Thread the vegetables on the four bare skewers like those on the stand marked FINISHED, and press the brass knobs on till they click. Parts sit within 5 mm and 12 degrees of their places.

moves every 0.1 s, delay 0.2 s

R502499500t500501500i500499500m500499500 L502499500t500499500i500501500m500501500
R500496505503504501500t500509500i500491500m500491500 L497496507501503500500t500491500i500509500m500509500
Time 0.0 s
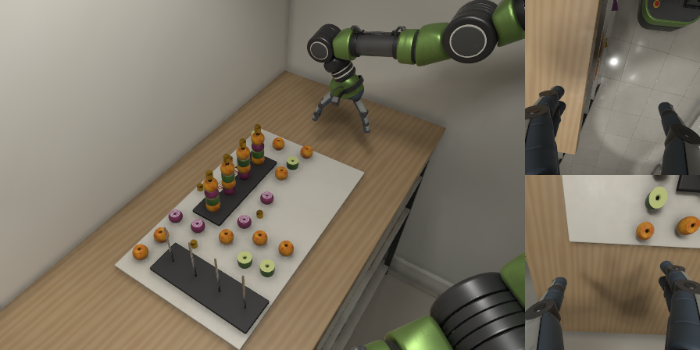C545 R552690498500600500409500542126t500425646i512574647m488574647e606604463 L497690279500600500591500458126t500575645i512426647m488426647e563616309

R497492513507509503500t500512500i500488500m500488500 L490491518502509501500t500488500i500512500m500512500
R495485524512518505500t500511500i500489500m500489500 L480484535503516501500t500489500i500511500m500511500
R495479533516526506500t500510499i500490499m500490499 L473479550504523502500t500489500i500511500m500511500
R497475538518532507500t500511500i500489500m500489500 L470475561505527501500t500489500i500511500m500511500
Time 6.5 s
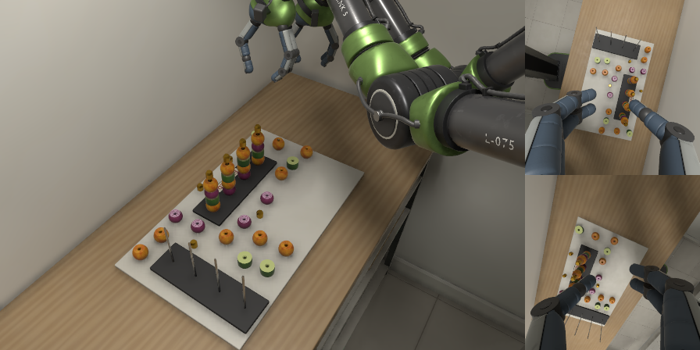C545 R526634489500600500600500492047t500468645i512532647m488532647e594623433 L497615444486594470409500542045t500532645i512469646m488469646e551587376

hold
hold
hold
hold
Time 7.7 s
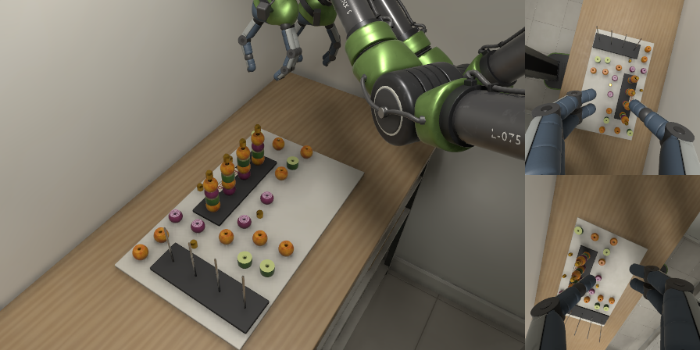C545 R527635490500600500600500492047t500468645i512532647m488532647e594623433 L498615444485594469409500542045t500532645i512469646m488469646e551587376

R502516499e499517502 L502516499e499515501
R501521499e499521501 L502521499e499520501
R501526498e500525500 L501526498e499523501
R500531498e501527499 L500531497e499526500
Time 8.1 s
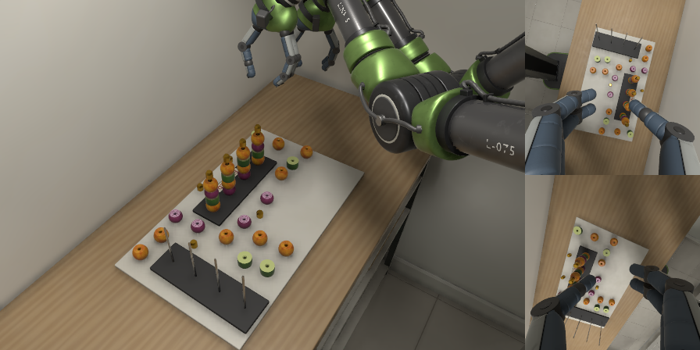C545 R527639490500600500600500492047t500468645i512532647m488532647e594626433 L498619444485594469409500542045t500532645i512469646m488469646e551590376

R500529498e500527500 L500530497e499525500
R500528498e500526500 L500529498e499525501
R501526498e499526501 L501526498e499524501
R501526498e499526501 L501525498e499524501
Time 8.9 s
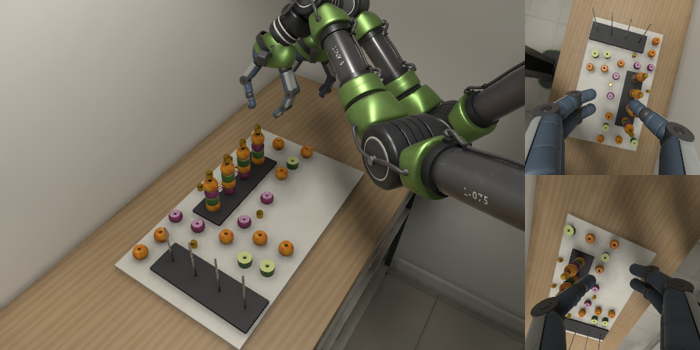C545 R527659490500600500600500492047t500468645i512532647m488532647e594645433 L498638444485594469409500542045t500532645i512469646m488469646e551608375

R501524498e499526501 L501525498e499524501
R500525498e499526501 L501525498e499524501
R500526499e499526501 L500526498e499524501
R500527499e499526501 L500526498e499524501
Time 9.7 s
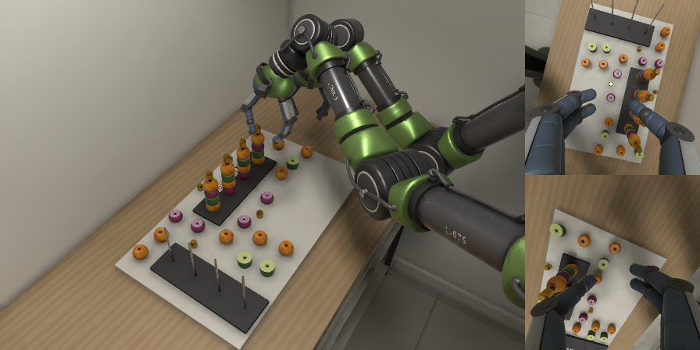C545 R527676490500600500600500492047t500468645i512532647m488532647e594663433 L498656444485594469409500542045t500532645i512469646m488469646e551627375

R500524499e499525501 L501524499e499523501
R500525499e499525501 L500525499e499523501
R500524499e499525501 L500524498e499524501
R501525498e499525501 L500525498e499524501
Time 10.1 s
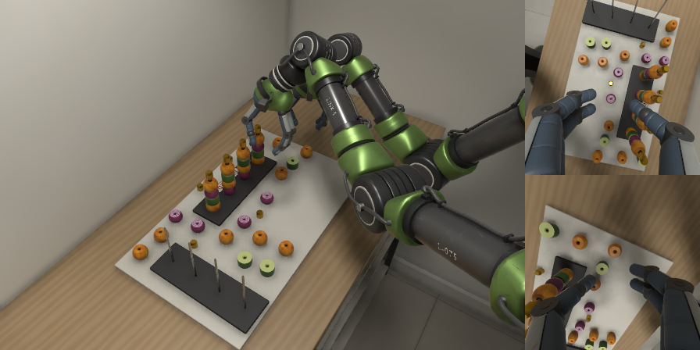C545 R527686490500600500600500492047t500468645i512532647m488532647e594672433 L498665444485594469409500542045t500532645i512469646m488469646e551635375

R501523498e499525501 L501523498e499524501
R501519498e498524503 L501520498e499522502
R500514499e497519503 L501514498e499517502
R500508499e498511503 L501508498e499510502
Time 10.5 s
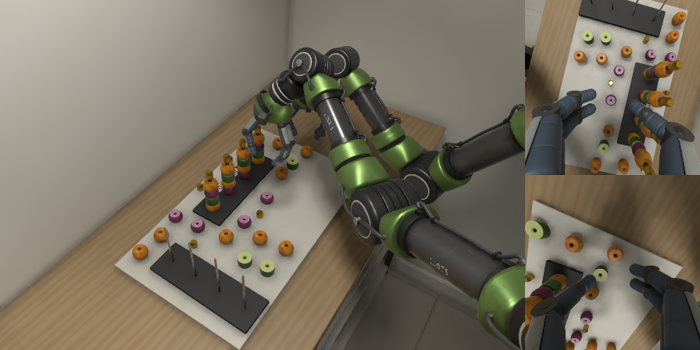C545 R527694490500600500600500492047t500468645i512532647m488532647e594681433 L498674444486594469409500542045t500532645i512469646m488469646e551644375

hold
hold
hold
R503507502 L501510500500502500500
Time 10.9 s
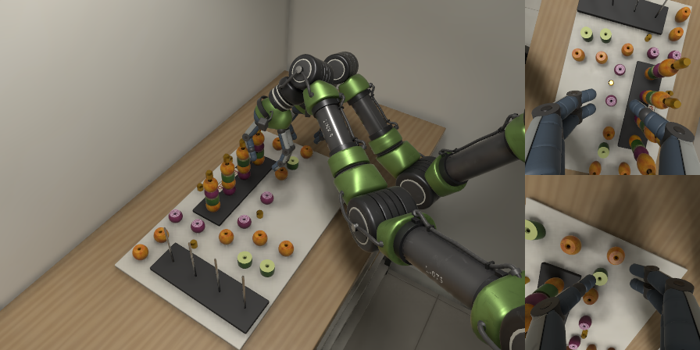C545 R527697490500600500600500492047t500468645i512532647m488532647e594686433 L498677444486594469409500542045t500532645i512469646m488469646e551649376

R504514506 L502521503500505500500
R506519508 L503535506500509500500
R505518508 L503543507500511500500
R504512505 L503548507500511500500
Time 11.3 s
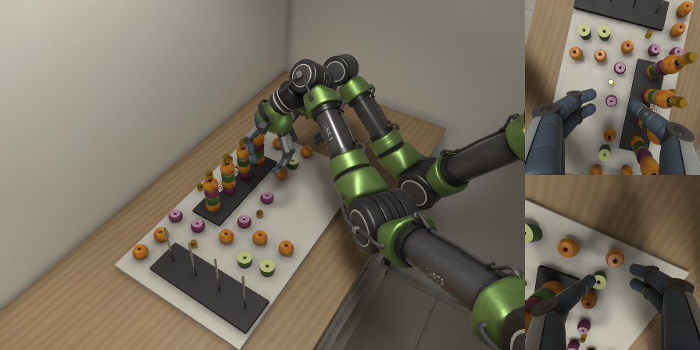C545 R527700491500600500600500492047t500468645i512532647m488532647e595686433 L499681445485594470411500545045t500532645i512469646m488469646e551650375

L503549506500510500500
L503542504501507500500
R500499498500501500500 L502533501
L501519500
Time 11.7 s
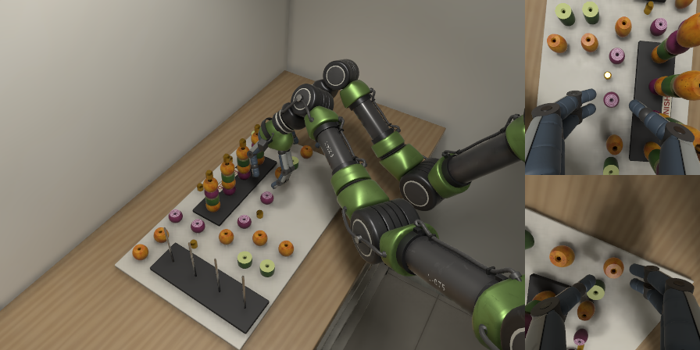C545 R528704494500600500600500492047t500468645i512532647m488532647e596687433 L499695448481594471416500555045t500532645i512469646m488469646e553655373

hold
R501499499
hold
L501499498
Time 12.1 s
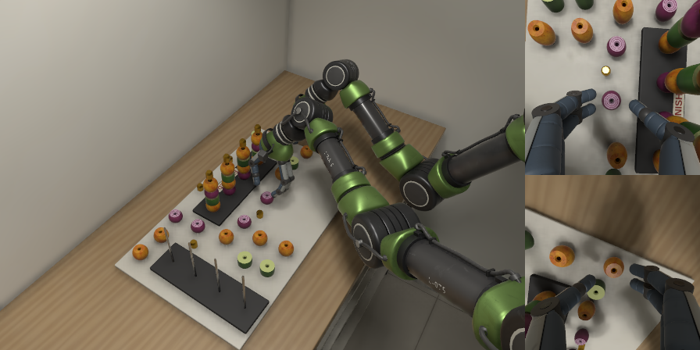C545 R528704493500600500600500491047t500468645i512532647m488532647e596687433 L500705449480594472418500558045t500532645i512469646m488469646e554656372

hold
hold
R500499499
R499499498
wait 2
R500499499
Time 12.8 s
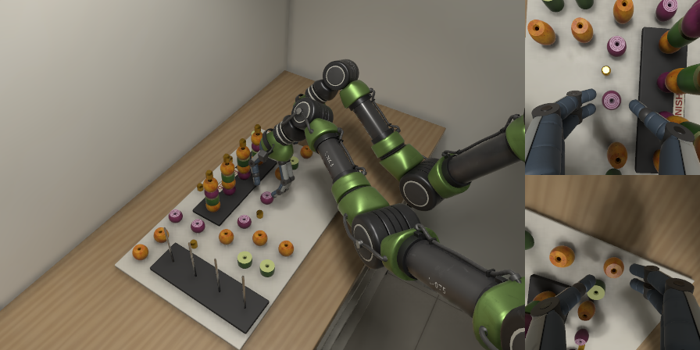C545 R528704493500600500600500491047t500468645i512532647m488532647e596687433 L500705449480594472418500558045t500532645i512469646m488469646e554657372

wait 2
L500505499
L500513499t500496500i500504500m500504500
L500521498
L501525498t500496500i500505500m500505500
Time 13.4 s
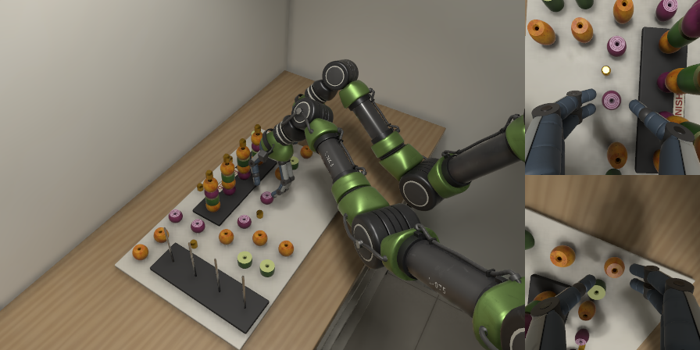C545 R528704493500600500600500491047t500468645i512532647m488532647e596687433 L500705449480594472418500558045t500532645i512469646m488469646e554657372

L501521498t500496500i500504500m500504500
L501513498t500496500i500504500m500504500
Lt500496500i500504500m500504500
Lt500496500i500504500m500504500
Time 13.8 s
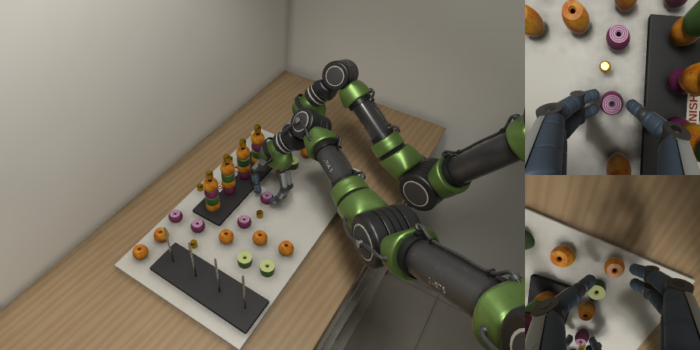C545 R528704493500600500600500491047t500468645i512532647m488532647e596687433 L500713449480594472418500558036t500528645i512474646m488474646e554656372

L500500498t500496500i500504500m500504500
Lt500501500i500504500m500499500
Lt500498500i500501500m500502500
L501499498t500494498i500503499m500504499
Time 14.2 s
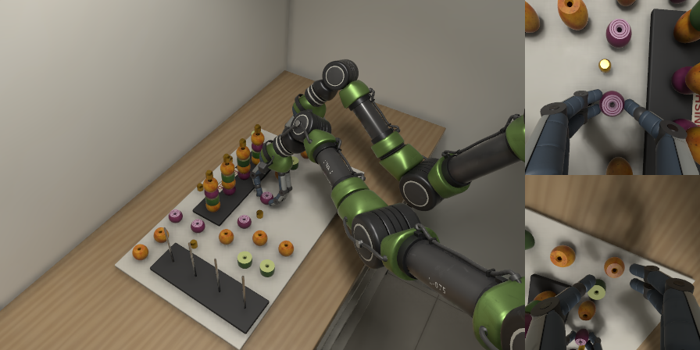C545 R528704493500600500600500491047t500468645i512532647m488532647e596687433 L500714449480594472418500558029t500524645i512478647m488477647e554656372

L501494498
L500487496
L495478486500497500500i500505499m500505499
L489471472500494500500t500495499
L483468458500491500500
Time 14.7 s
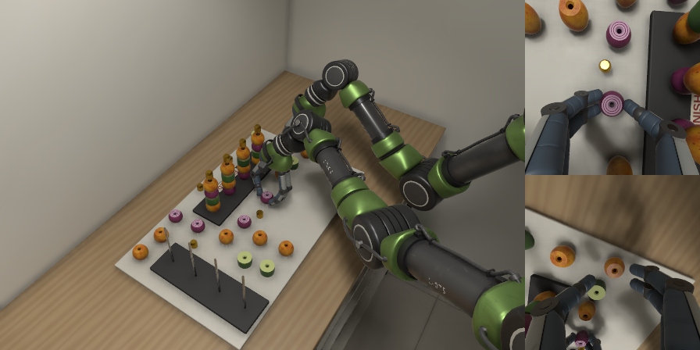C545 R528704493500600500600500491047t500468645i512532647m488532647e596687433 L500713449480594472418500558028t500523645i512478647m488478647e554657372

L479468448500489500500t500494498m500506498
L478468443500488500500t500493498i500506498
L477468441499487500500t500492498m500507498
L477469441499487500500m500506498
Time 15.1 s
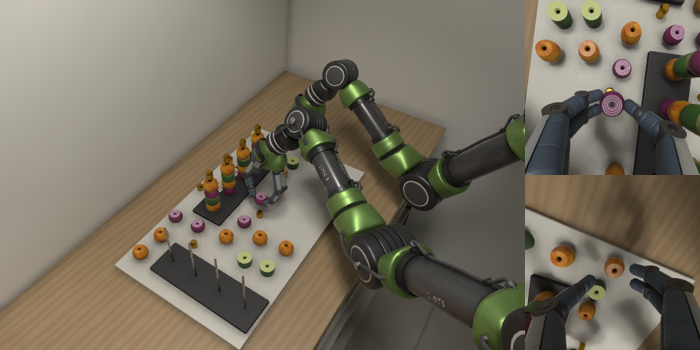C545 R528704493500600500600500491047t500468645i512532647m488532647e596687433 L495703437483594471414500550027t500523645i512479647m488478647e552665365

L477469441499487500500i500506498
L476469441499487500500
L476468441499487500500
L476468441499487500500
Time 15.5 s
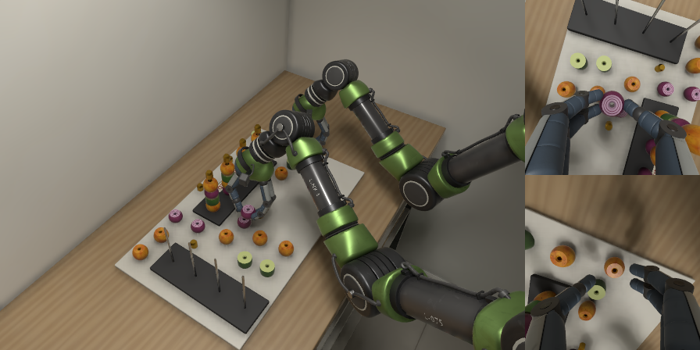C545 R528704493500600500600500491047t500468645i512532647m488532647e596687433 L487692417487594469407499537027t500523645i512479646m488478646e549672356

L476468441499488500500
L476469442499488500500
L477471444499488500500
L482483455499490500500
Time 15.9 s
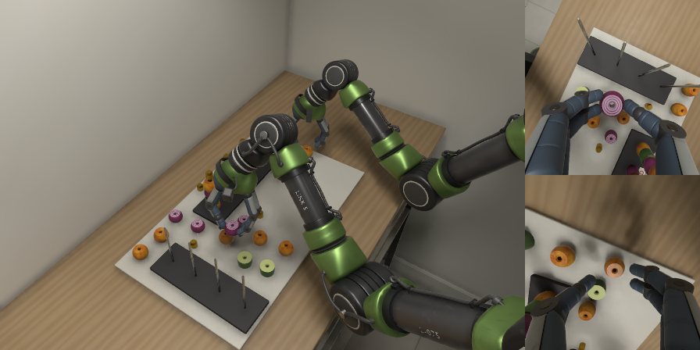C545 R528704493500600500600500491047t500468645i512532647m488532647e596687433 L480682397492594467403500522027t500523645i512479646m488478646e543674350

L488495468500493500500
L494503483500496500500
L498502492
hold
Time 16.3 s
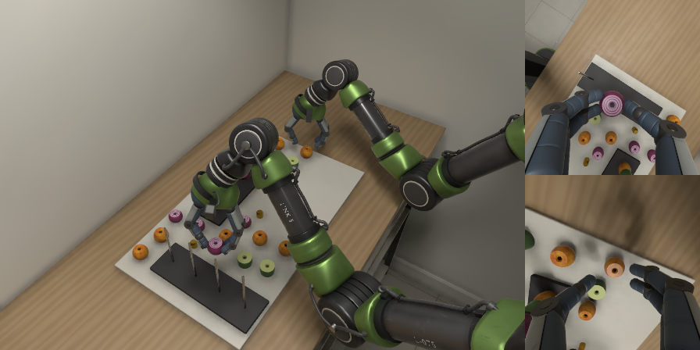C545 R528704493500600500600500491047t500468645i512532647m488532647e596687433 L473675381496594466401500510027t500523645i512479646m488478646e538675345

hold
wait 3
L500500499
hold
hold
